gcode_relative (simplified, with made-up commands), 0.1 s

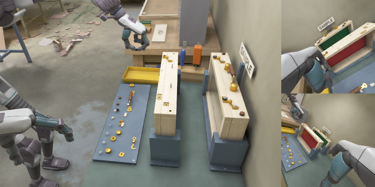R 620 -516 346, 25 15 -96, 84 46 29, 119, tips 21 -14 152, 30 130 154, 6 130 155. L 759 110 298, -1 0 -100, -100 0 1, 2, tips 25 -42 133, 27 -73 136, 9 -56 79. Base. Camera 952 -829 783, -16 77 -62, 99 15 -6

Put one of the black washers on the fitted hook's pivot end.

T2 G91 G1 X21.6 Y5.3 Z-2.2 A0.0 B0.0 C0.0 S0.0
